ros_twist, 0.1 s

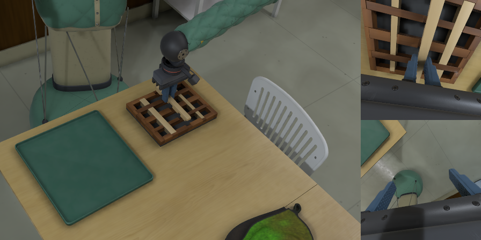R 590 -373 313, 0 0 -100, 0 -100 0, 110. L 603 230 60, -1 0 -100, 41 -91 -1, 15. Camera 1646 -96 1120, -64 23 -73, 22 97 12

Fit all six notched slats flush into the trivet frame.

right_twist: {linear: {x: 0.001, y: 0.001, z: 0.000}, angular: {x: 0.00, y: 0.00, z: 0.00}}
right_gripper: {position: 0.110}
left_twist: {linear: {x: 0.003, y: 0.002, z: -0.028}, angular: {x: 0.00, y: 0.00, z: 0.00}}
left_gripper: {position: 0.000}
